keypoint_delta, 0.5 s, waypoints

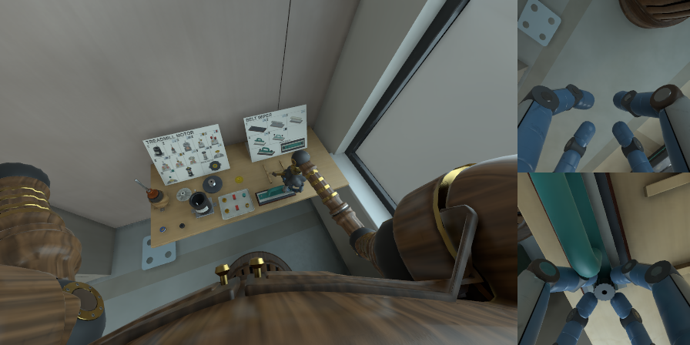R 193 927 475, 0 100 0, 71 0 71, 31, tips 0 -25 177, 25 0 178, 0 26 178, -25 0 178. L -575 624 -217, 0 100 0, 98 0 18, 40, tips 0 30 179, 30 0 179, 0 -29 179, -30 0 179. Base. Head -10 58. Camera 1799, 0 85 53, 100 0 0

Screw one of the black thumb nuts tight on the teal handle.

R499496500505501490497501509t500498501i501500500m500501500r499500500 L500500500504500501495501499t500500500i500500500m500500500r500500500 B500500500
